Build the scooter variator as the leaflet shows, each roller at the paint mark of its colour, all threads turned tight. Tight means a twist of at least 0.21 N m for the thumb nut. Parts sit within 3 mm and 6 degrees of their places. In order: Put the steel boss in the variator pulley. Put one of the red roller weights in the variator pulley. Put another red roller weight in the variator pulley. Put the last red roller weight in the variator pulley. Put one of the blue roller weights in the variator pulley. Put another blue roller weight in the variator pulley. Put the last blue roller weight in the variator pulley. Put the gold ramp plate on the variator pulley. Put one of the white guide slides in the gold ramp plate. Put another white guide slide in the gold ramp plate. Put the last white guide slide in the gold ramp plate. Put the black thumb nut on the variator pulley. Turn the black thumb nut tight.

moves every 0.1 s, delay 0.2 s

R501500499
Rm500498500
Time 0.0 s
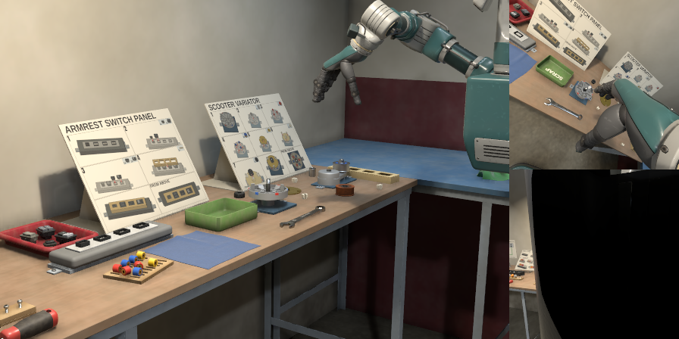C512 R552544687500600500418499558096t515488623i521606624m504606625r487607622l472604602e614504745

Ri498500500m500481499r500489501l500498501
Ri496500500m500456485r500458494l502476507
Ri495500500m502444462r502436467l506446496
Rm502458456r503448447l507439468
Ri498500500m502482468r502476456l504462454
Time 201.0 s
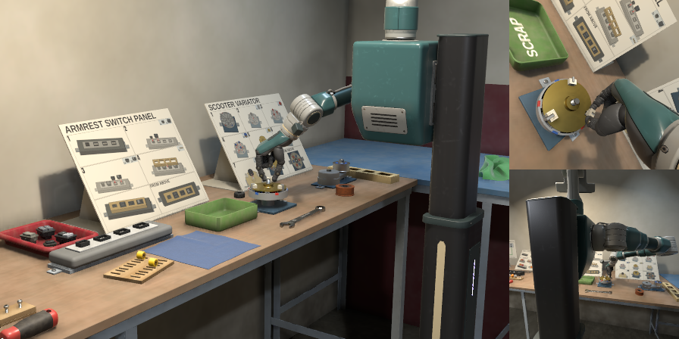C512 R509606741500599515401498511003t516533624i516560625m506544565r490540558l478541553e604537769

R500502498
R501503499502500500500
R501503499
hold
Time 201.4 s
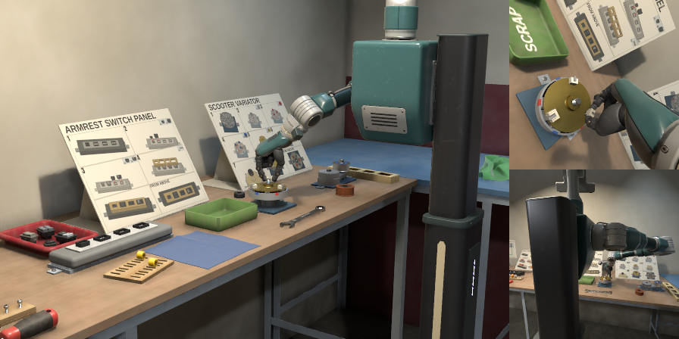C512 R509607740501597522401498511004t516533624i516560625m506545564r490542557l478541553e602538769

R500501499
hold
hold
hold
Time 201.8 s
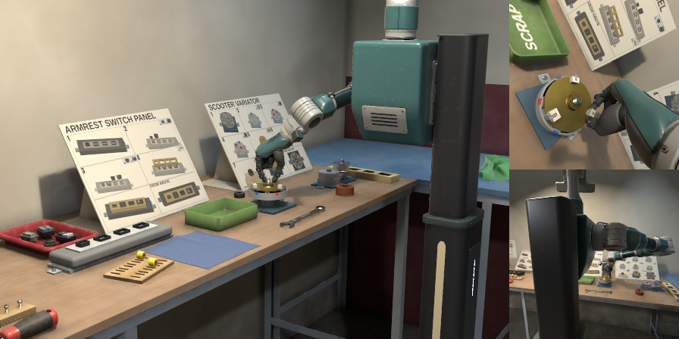C512 R509607740501597523401498511004t516533624i516560625m506545564r490542557l478541553e602538769

R501499498502499499500
R501498498505498499500
R501499497507498498500
R501500497507498499500
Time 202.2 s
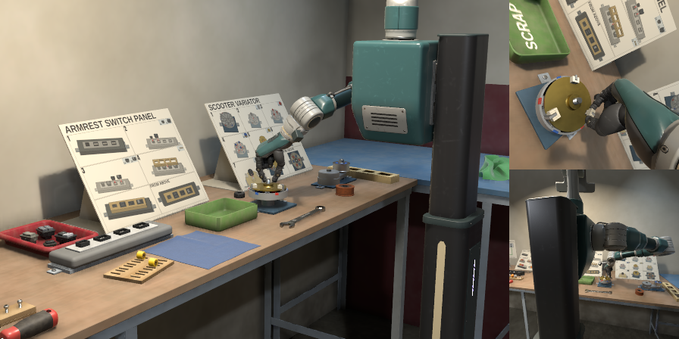C512 R509607740501597526400499509004t516534624i516560625m506545564r490542557l478541553e601538769

R501502498504499499500
R501502500
R501502500
R500499499
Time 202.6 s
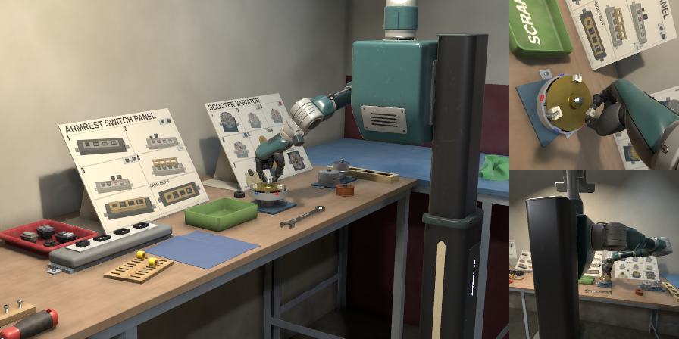C512 R509607740502595532400499508004t516534624i515561625m506545564r490542557l478541553e599538769

R501499499
hold
hold
hold
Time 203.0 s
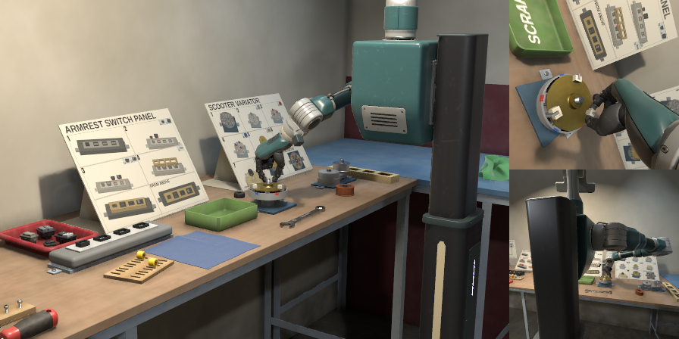C512 R509607740502595532400499508004t516534624i515561625m506545564r490542557l478541553e599538769

hold
Rt500504499i501494498
R501499499t500502500i500498500
R501498499t500499500i500501500
Ri500501500
Rt500497500i500501500
R500499499t500497500i500501500
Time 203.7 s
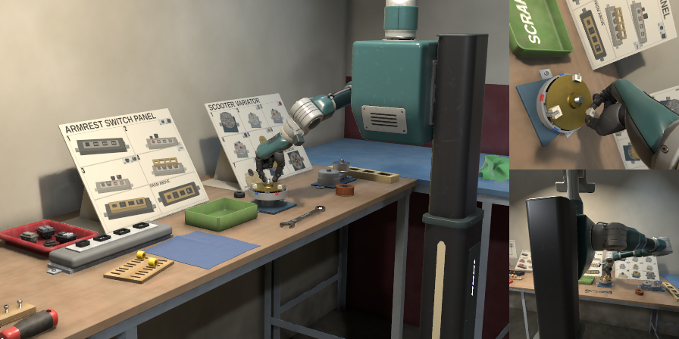C512 R510607740502595532400500508005t516533624i515563626m506545564r490542557l478541553e599538769

Rt500497500i499502499
hold
Ri500501500
Rt500499500i500501500m500501503r500499504l500500502
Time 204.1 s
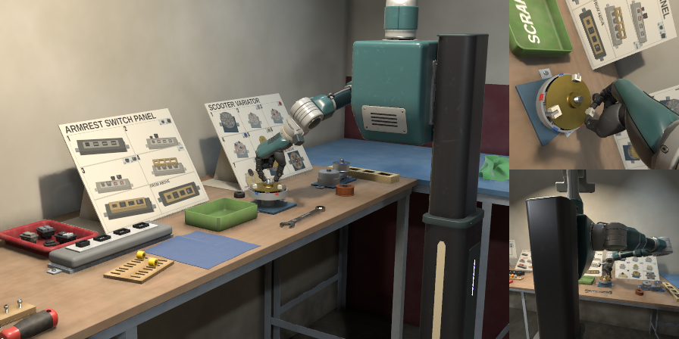C512 R510607740502595532400500508009t515530624i515565625m506545564r490542557l478541553e600538769

Rt500498500m500499507
R499499498m500500505l501498505
Rr500500502
Rm500500502r500500502l500499504
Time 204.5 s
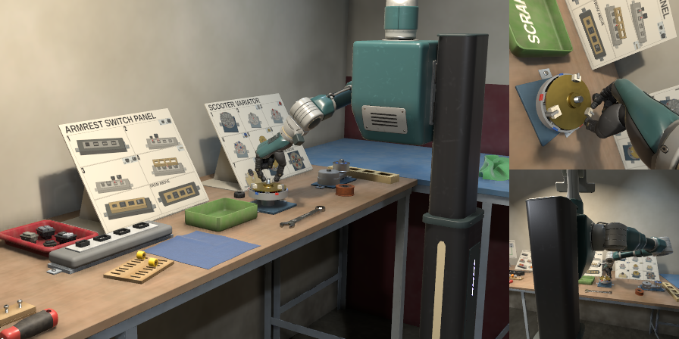C512 R510607740502595532400499508011t515529624i515566625m506544569r490541561l478540555e599538769

Rm500500502l500500502
Rr499500502
R499493500499499500500t500493500i500506500m500500502
R496481503498497500500t500489500i500511500r500500502l500500501
R489477512495491500500m500500502
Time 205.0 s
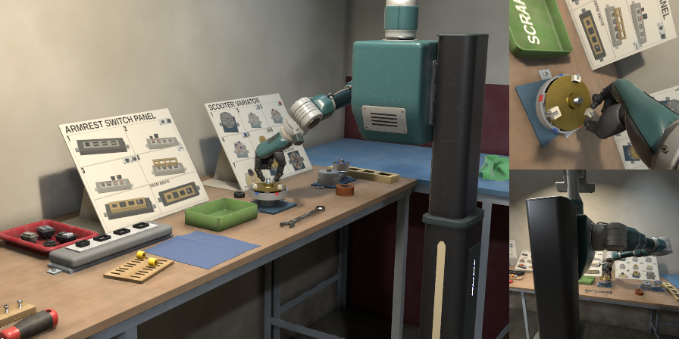C512 R509606740502595532400500508012t515528624i515566625m507544571r490541564l479539559e599538769

R480482523490484499500r500499501
R473489529486480498500m500499502r500499501
R472495530486480498500
R473499528487481499500
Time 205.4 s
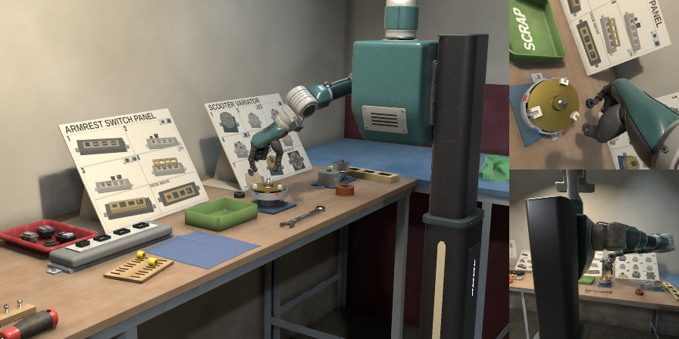C512 R503599747499597522400501491028t515518624i515577625m507544573r490541565l478539560e602531770

R476507525488483499500
R480522520490485499500
R486534513493489499500e475525494
R493533505497494499500e482520495
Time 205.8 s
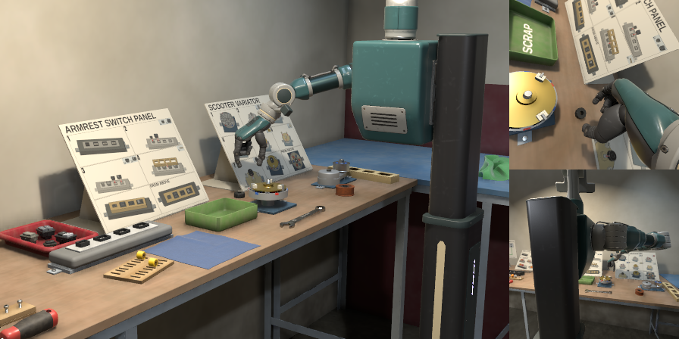C512 R492600758499600504406500466028t515517624i515577625m507543575r490540566l478539560e593534769

R498523500e491512497
hold
R501502498
hold
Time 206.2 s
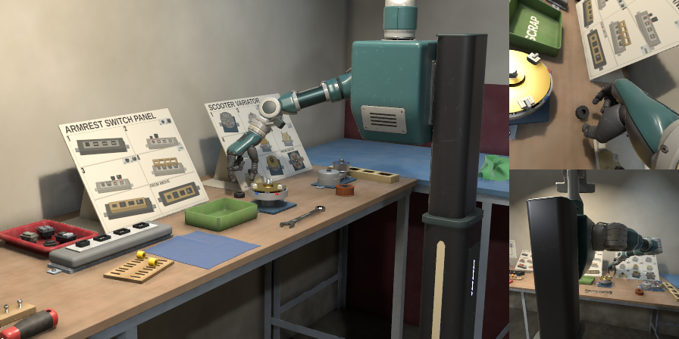C512 R489613761500600500409500459028t515517624i515577625m507543575r490540566l478539560e588539767

hold
R495508496500500501500
R491518494
R493523494500499501500
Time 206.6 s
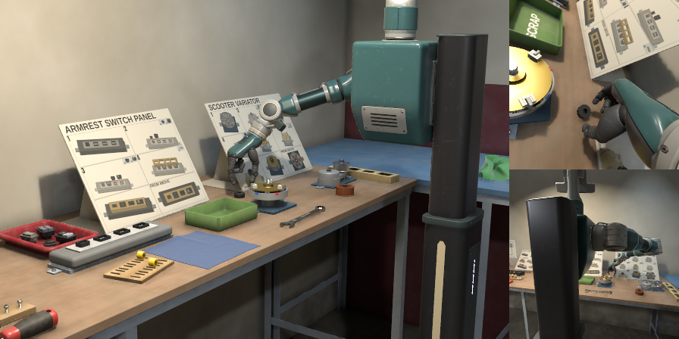C512 R489613761500600500409500459028t515517624i515577625m507543575r490540566l478539560e587540767

R497519497
R501512498
R501504499
hold
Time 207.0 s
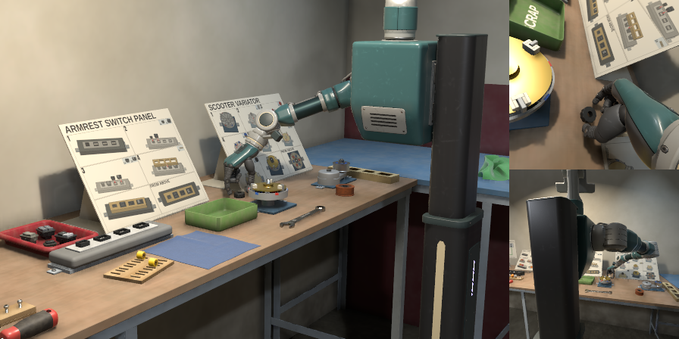C512 R486622759499600500409499458028t515517624i515577625m507543575r490540566l478539560e585545765

hold
Rt500503500i500498500
Rt500508500i500492500
Rt500505500i500494500
Rt500504500m500500498r500500499l501500499
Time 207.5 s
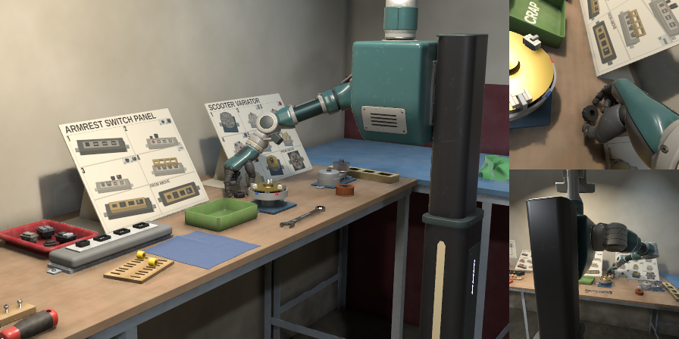C512 R486622759498600500409499458026t515519624i515576625m507543575r490540566l478539560e585545765

Rt500506499i501494499m500500497r500500497l501500497
Rm500500497
Rt500506499i500494499m500500497r500500497l501500497
Ri500495499m500500497r500500497l501500497
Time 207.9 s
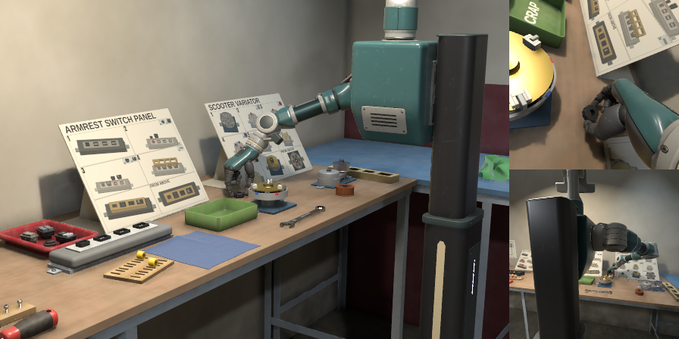C512 R486622759498600500409499458016t515525623i516569625m507543572r490540563l479539557e585545765

R500497498m500500497
R500487499i501495499m500500497r500500497l500500498
R500473499t501505499m500500497l500501498
R500457498m500500497r500501498e507478505
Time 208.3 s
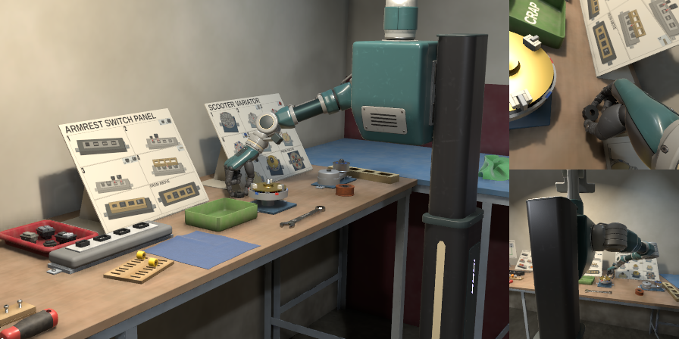C512 R486620759499600500409499458015t515526624i515569625m507543568r490540560l479539555e585544766

R501448496500497500500m500501498e508475505
R505453491500487500500e505482503
R509467486500477500500t500505499m500501499r499501499l500501499e501493501
R511482483499472499500e495500499
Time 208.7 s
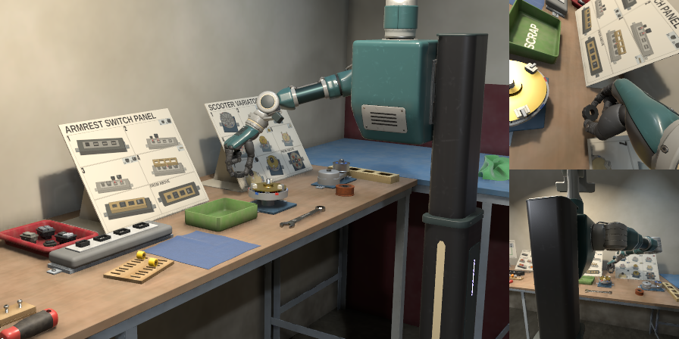C512 R488602758498600500413499452016t516526624i516569625m507544565r490541558l479540553e588535768

R512493482499470499500e489504498
R512498482499470499500
R512499482499470500500
R512499482499470500500
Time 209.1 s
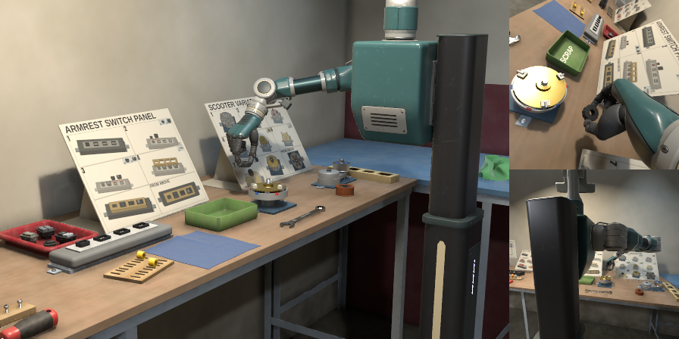C512 R492597751499600500439499420016t515526624i516569625m507545565r490542558l478541552e585536767

R512500482500470499500
R512500483500470499500
R512500483500470499500e483498495
R512499482500470500500
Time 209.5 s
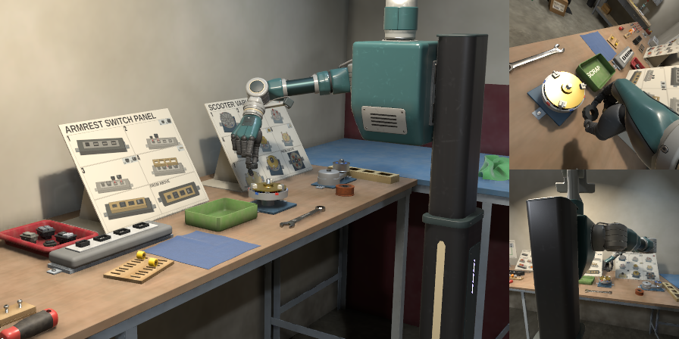C512 R497598745499600500479500402016t515526624i516569625m507545565r490542558l478541552e580538765

R512499482500470500500
R512500482500470499500
R512500483500471499500
R512499483500471499500e486497494
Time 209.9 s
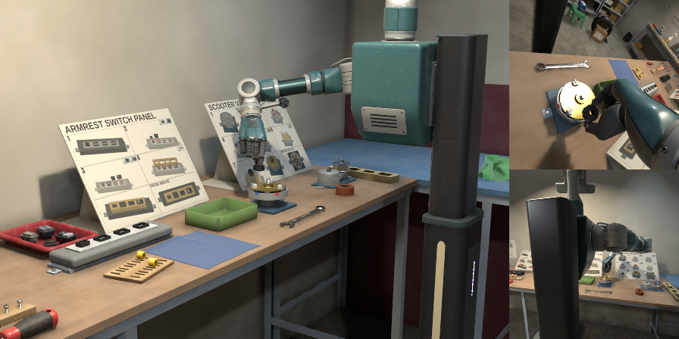C512 R503598738499600500522500403016t515526624i516569625m507545565r490542558l478541552e573538763

R512499484500473499500
R509499487500478499500
R506501490500484500500
R504504494500491500500
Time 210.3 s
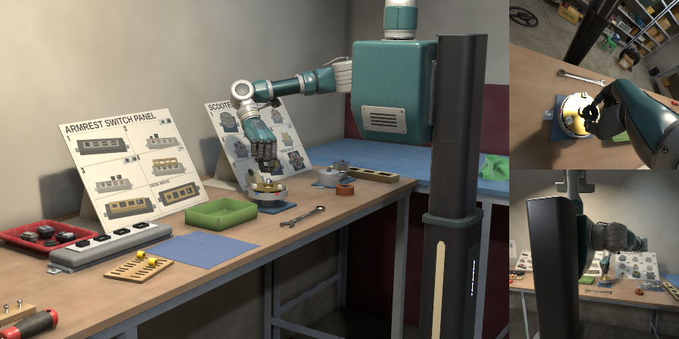C512 R507598732500600500557500418016t515526624i516569625m507545565r490542558l478541552e568537761

R502506497
R501505498
hold
hold
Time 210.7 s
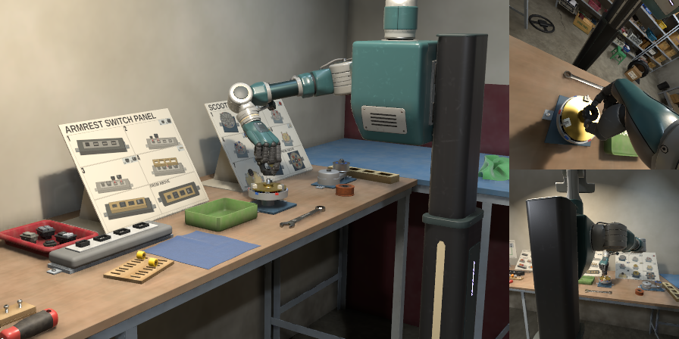C512 R508600730500600500564500423016t515526624i516569625m507545565r490542558l478541552e567538760

R500499499
hold
R500501498
R500503496501500500500
R500504496
R500504496501500501500
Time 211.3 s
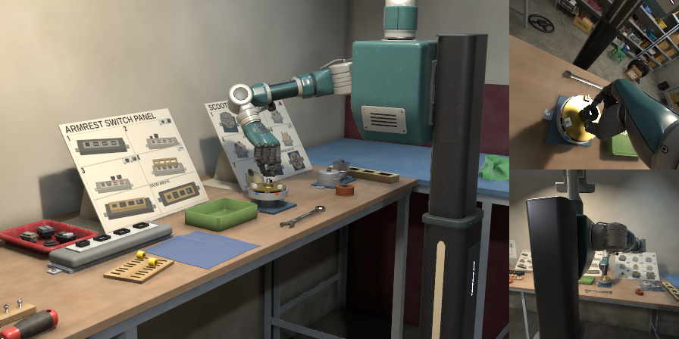C512 R508601730500600501563501423016t515526624i516569625m507545565r490542558l478541552e567538760

R500504498
R501504499
R501504499
R501504498
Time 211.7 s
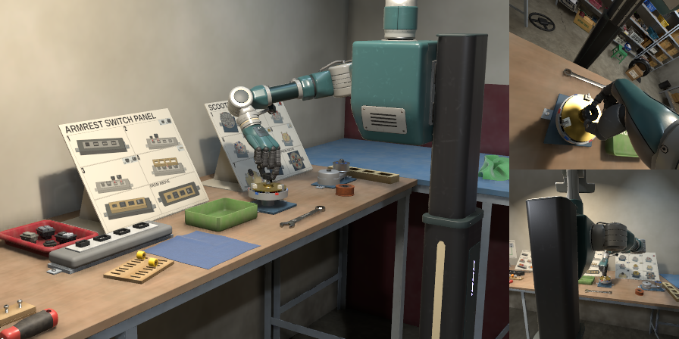C512 R508603730499600501563502423016t515526624i516569625m507545565r490542558l478541552e567539760

R500502498
hold
hold
hold
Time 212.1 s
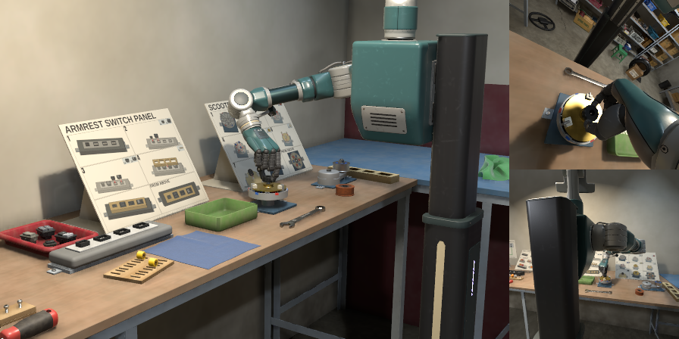C512 R508604729499600501563502423016t515526624i516569625m507545565r490542558l478541552e567540760

hold
hold
R501499499
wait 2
R501500498501520500500e513499506
R501500498501541500500
R502500499501550500500
R501500498500550500500t502506499r500501500e542499513
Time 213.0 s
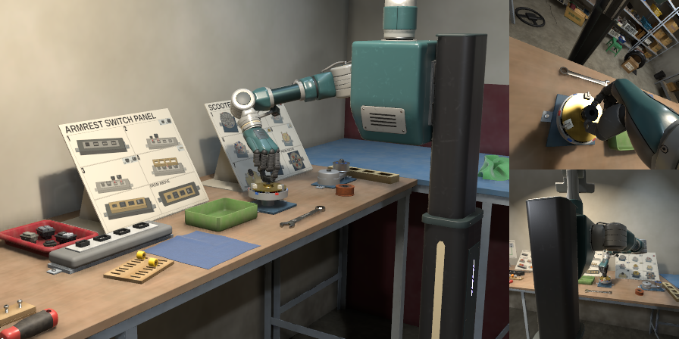C512 R508604729499600502540502408016t514525624i516568625m507545565r490542558l478541552e573540763

R501500498501551500500
R501500498501551500500
R501501498501551501500t504507499
R501501498501550501500e535490505
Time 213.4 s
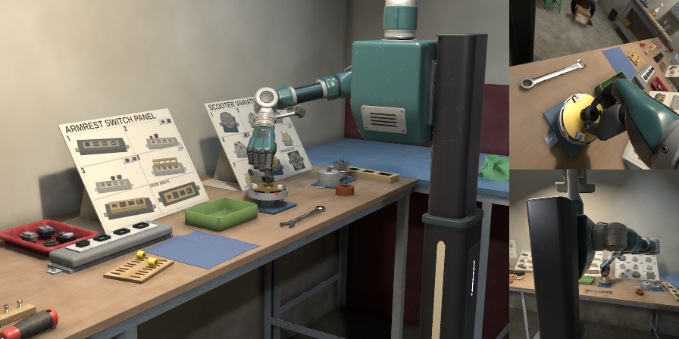C512 R508604730502600502469502405016t513525624i516568625m507545565r490542558l478541552e590539768

R501501497501545501500
R501501497501541501500
R501501497501538500500e516503500
R501501497501538500500e514520497
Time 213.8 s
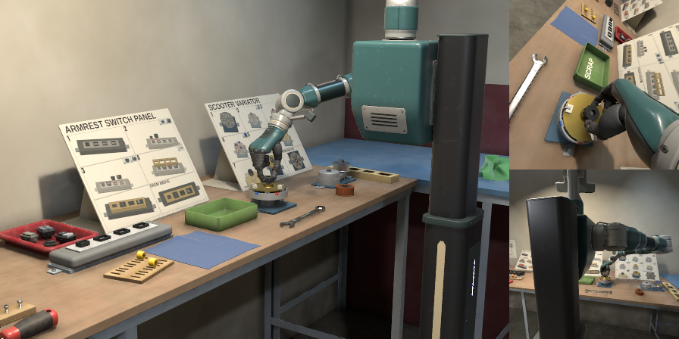C512 R508604730501600501417502444016t514526624i516569625m507545565r490542558l479541552e602535769

R500501497501538500500e512531495
R500500498501529501500t505505499i500495499
hold
hold
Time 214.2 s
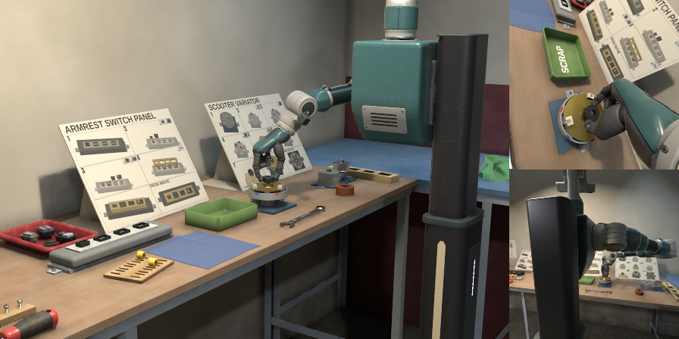C512 R508604730501600499401501490016t514526624i515569625m507545565r490542558l479541552e606543768

hold
Rt502505499i500496499
R500500497t501502500i500498500
Rt500499500i500501500
R500500497501500501500
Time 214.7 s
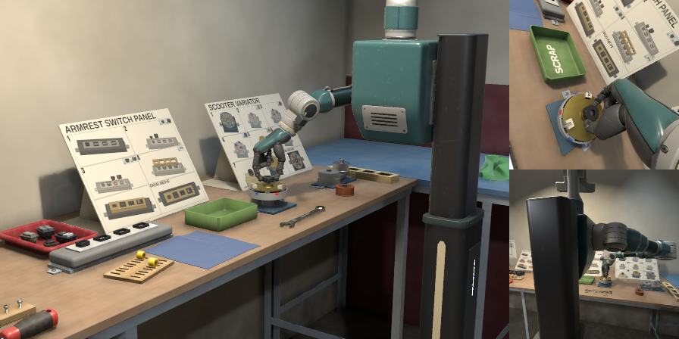C512 R508604730501600500400501493016t516526624i515569625m507545565r490542558l479541552e606543768

Rt500498500i500502500
R501500498500500501500t500498500i500502500
Rt500497500i500503500
R500499499t500496500m500500502r500499502l500499501
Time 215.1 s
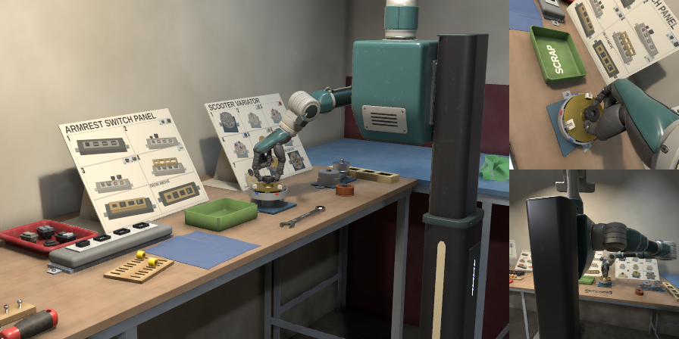C512 R508604729500600500400500493019t515524624i515571625m507545565r490542558l479541552e606544768

R500499501501499499500i500502500m500499505r500498503l500499504
R503497509501496493500t500497500m500500506r500498504
R507495516501493488500i501502501m500500506r500498504
R512495515501491491500m500500504l500500502
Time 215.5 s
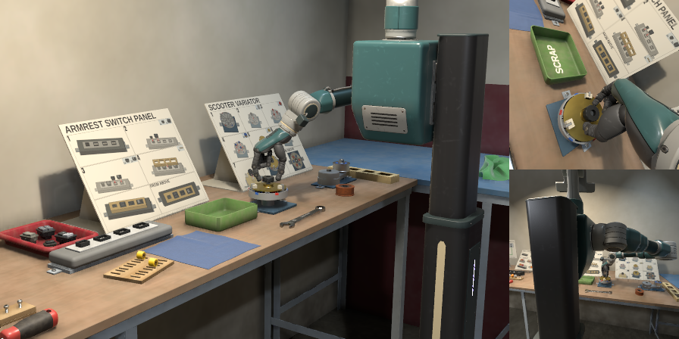C512 R509603731504600501401504490024t515520624i515574625m507544569r490540561l478540555e606543768

R516498509500490496500r500500502
R519499502500490499500r500500502l500500502
R517500496500490500500i500496500
R514500490500490500500i501493499r500501501
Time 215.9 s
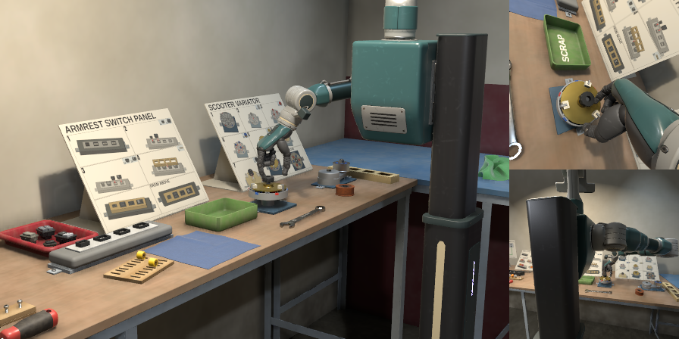C512 R515602737511599503403512477028t515519624i514581626m507544573r490540564l478540557e609539769

R509500485499489499500i502494499r500501501l501499501
R503500479499488499500i502495499
R495500481500489500500
R488501486500490500500i501505501
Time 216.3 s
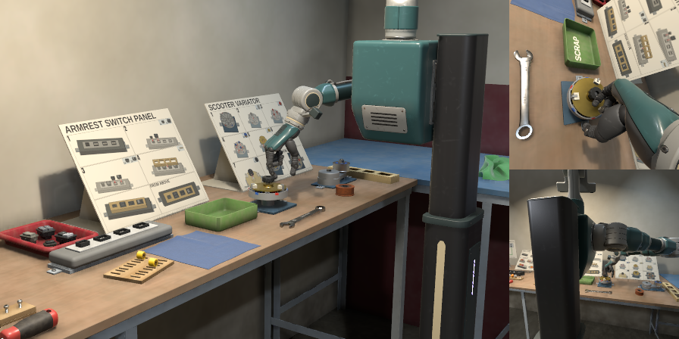C512 R519602733511599505408512464022t515519624i515569624m507544573r490540565l479539559e611539768

R483501491499490500500i500508502
R481501498500490500500i500512502
R480501505500490500500i498515502
R482500513501490501500i498515502
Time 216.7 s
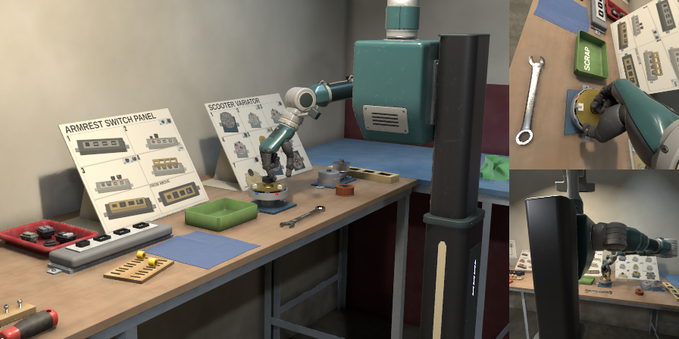C512 R514602728511599506414512450021t515519624i518566624m507544573r490540565l479539559e604540768

R488500518500491501500i497509501
R497499517500491500500i498501500
R504499515500490500500i499496500m499500501
R509499512500490500500i500494499
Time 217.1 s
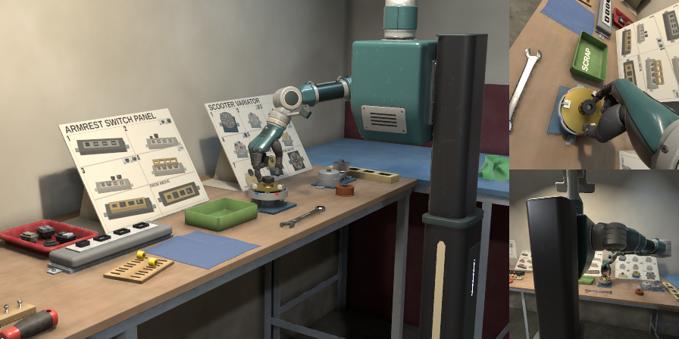C512 R509603735510599507422512439029t515519624i515581626m507544573r490540565l479539559e600541768

R512500509500491500500i501494499m500500501
R515500503500491500500i502492499
R516500496500490500500i503491500
R514500488500489499500i503493500
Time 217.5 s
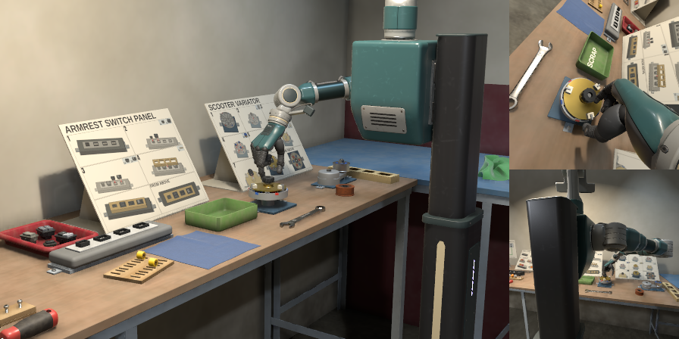C512 R512602740508599509431512429027t515519624i513579625m506544574r490540565l479539559e603541768

R509500482500489499500i502498500
R500501482500489499500
R493502483500490499500i500505501
R487501486500490500500i499508501
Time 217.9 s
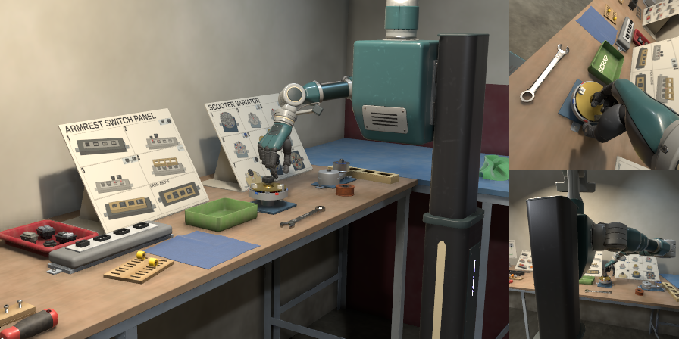C512 R516602736507599510442512419022t515519624i517567624m507544574r490540565l479539559e603541768

R483501490500490500500i498512502
R479500496500490501500i497517503
R476500503500491501500i497519503
R476500513501492502500i496519502
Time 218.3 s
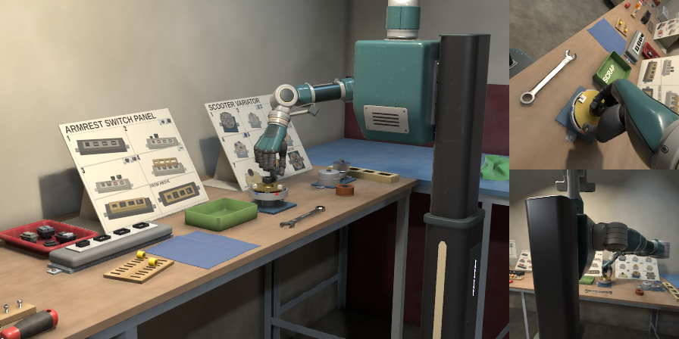C512 R513603731507599510455512411021t515519624i519565624m507544574r490540565l479539559e595543767

R485502517500491500500i497506500e485499498
R497499516500491500500i499497499e491498499
R504498514500490500500i500493499e497498500
R509498511500490500500i501493500r500500501
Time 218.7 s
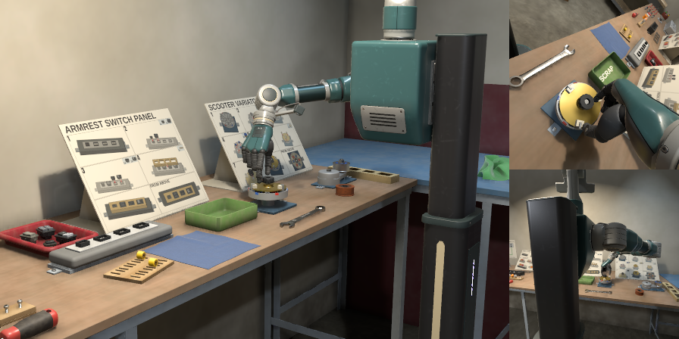C512 R505603737504599511468512406030t515519624i514583626m507544574r490540565l479539559e588543766

R511500508501490500500i502492500
R515500502500490500500i503492500
R518501495500489499500i503492500
R514501487500489499500i502499500
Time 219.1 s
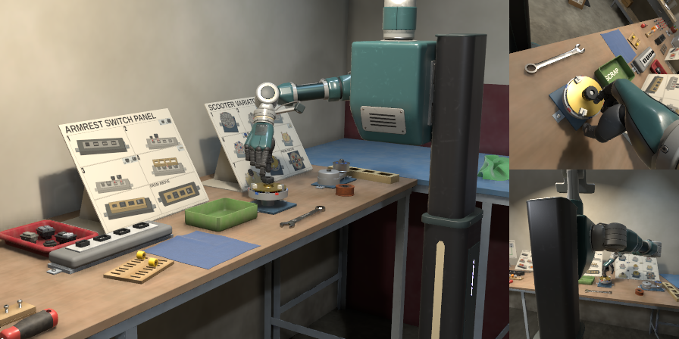C512 R508603742502599512480512403025t515519624i514573625m507544574r490540566l479539559e590543767

R507501483500490499500i501503500
R499501481500490500500i500505500
R493500481500490500500i499507501
R487501480496490500500i498511502
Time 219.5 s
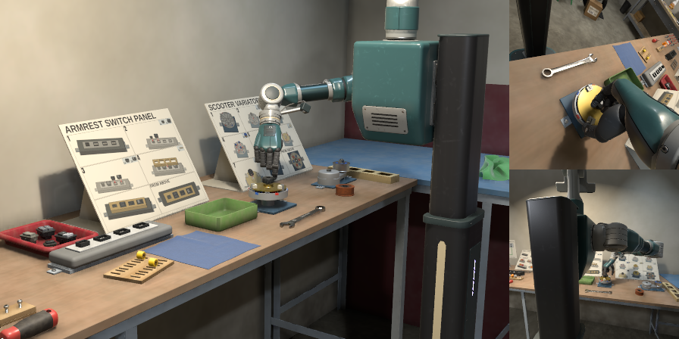C512 R513603737500599512495512401021t515519624i517566624m507544574r490540566l479539559e590543767

R482501481493491500500i498513502
R483501488492495501500i496514501
R493501495493499500500i497506500
R501500500495500500500i499499500
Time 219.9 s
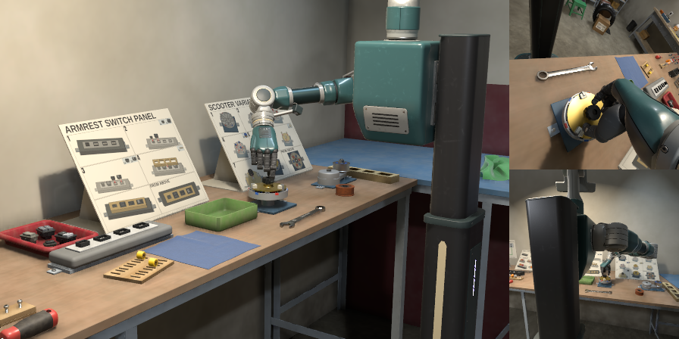C512 R507604730500600504508504400027t515519624i516578626m507544574r490540566l479539559e581546764

R503499500i500496500
Ri501495500
hold
hold
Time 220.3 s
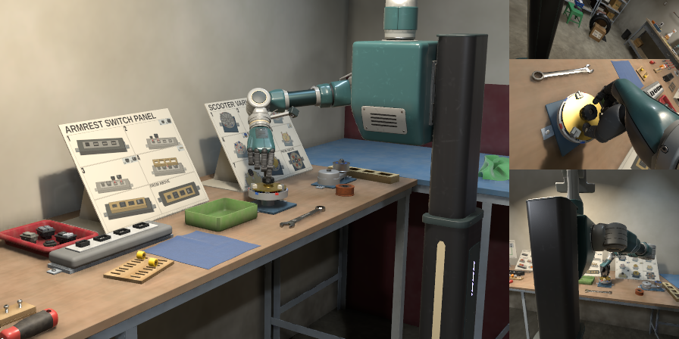C512 R508604730500600500508500400026t515519624i515576626m507544574r490540566l479539559e582547764

hold
R493499501507497501500e489492499
R487499504513493501500
R486499509510491501500
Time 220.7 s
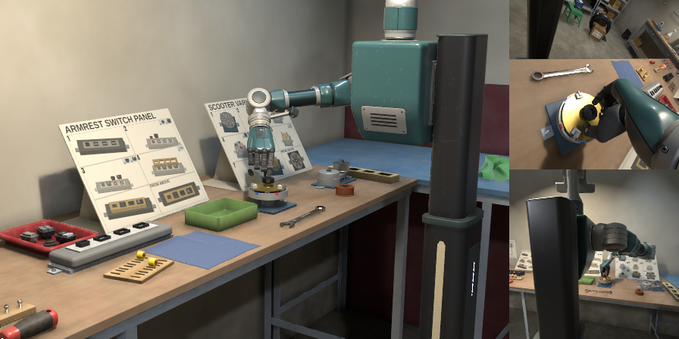C512 R507604731499600503509503400026t515519624i515575626m507544574r490540566l479539559e580546764

R490500514504491500500
R496499516501491500500
R502499516500491500500
R508500513500491500500i501494499
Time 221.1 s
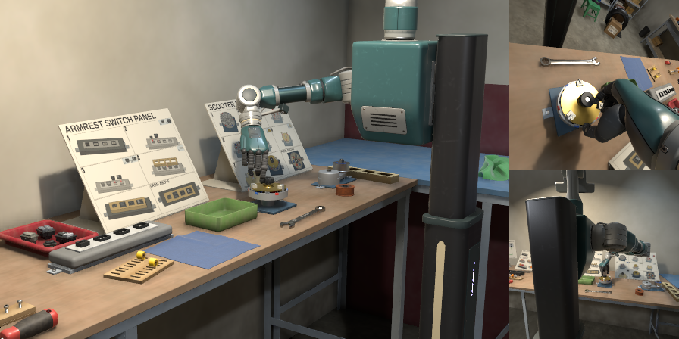C512 R502604736497599512522512403028t515519624i514580626m507544574r490540566l479539559e574544762

R512500509500490500500
R518500503501490499500i503495499
R518501496500490499500
R514502489500490499500i501504501
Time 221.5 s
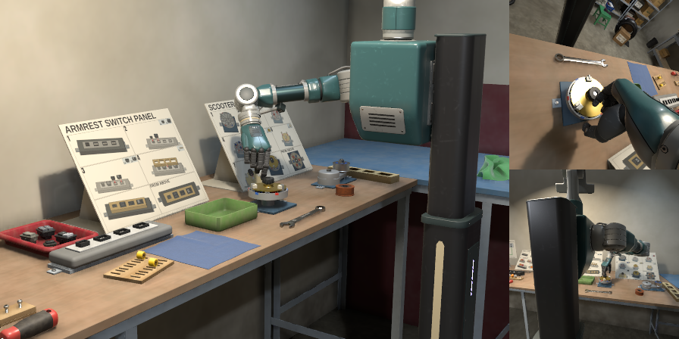C512 R504603741495599511533512407023t515519624i515570624m507544574r490540566l479539559e575543763

R509502484500490500500i500506502
R503501480500490500500i499508502
R498501478500490500500i498512502
R491500480500491500500i498512501e483499494
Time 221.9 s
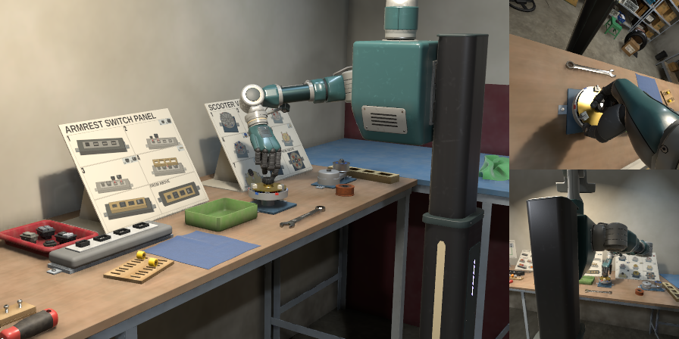C512 R509604737494599511546513412022t515519624i517568625m507544574r490540566l479539559e576544763

R485500482500491500500i498512501e480498492
R482500490500491500500i498504500
R483500497500491500500i498499500
R486500504500492500500i499496499
